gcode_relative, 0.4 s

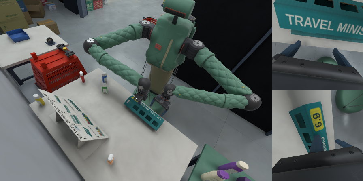R 650 91 85, 0 0 -100, -99 16 0, 0. L 593 226 33, 36 -8 -93, -24 -97 -1, 110. Base. Camera 1187 278 891, -59 -26 -76, -53 84 12

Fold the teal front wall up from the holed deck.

T1 G91 G1 X-3.7 Y1.0 Z-15.5
T2 G91 G1 X4.7 Y28.9 Z36.7 A3.3 B12.3 C-25.5 S110.0
